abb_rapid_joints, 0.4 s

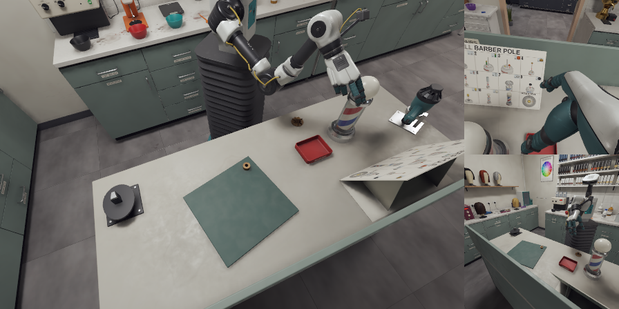R joints 55 17 101 1 -110 57, 585 -359 353, 41 28 -87, 56 -83 0, 96, tips 15 -10 123, 24 102 126, 6 104 125, -10 40 66, -22 39 59. Torso joints 370. Base. Camera 503 -1049 841, -28 50 -82, 90 44 -4
MoveAbsJ [54.8,17.2,100.8,1.0,-109.9,57.0], vmax, fine, tool0;
g_MoveTo 96.0;
Set_thumb [14.6,-10.3,123.5];
Set_index [24.0,102.2,125.5];
Set_middle [6.1,104.4,125.4];
Set_ring [-9.7,40.2,66.1];
Set_little [-21.6,39.4,59.3];
Set_torso [370.3];
Set_base [0.0,0.0,0.0];

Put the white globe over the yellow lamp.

Stop;
